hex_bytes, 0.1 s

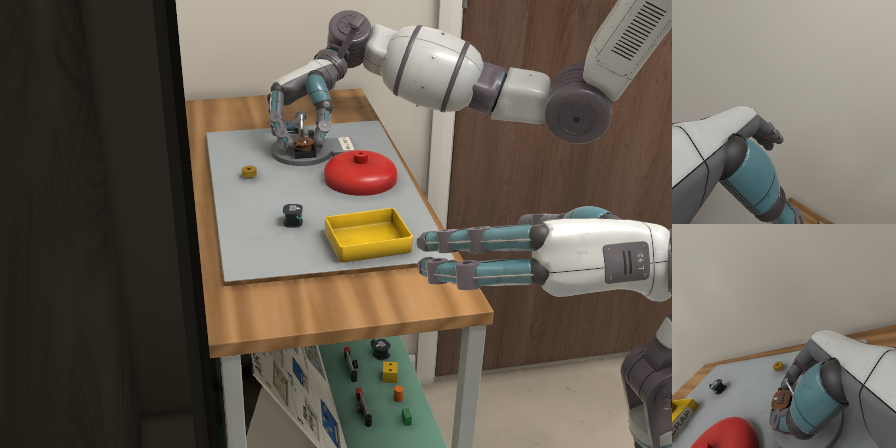R -56 639 1382, 14 57 -81, -98 -2 -18, 17, tips 21 32 154, 23 84 155, 8 55 93. L 148 441 725, -63 33 70, 77 16 61, 119, tips 21 13 152, 30 -130 154, 6 -130 154. Base. Camera 684, 0 51 86, 100 0 0

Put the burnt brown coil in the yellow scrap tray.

800800800800800800E688007F27FA7FE7EF801800800800800800800800800800000800800800800800800800800800800800800
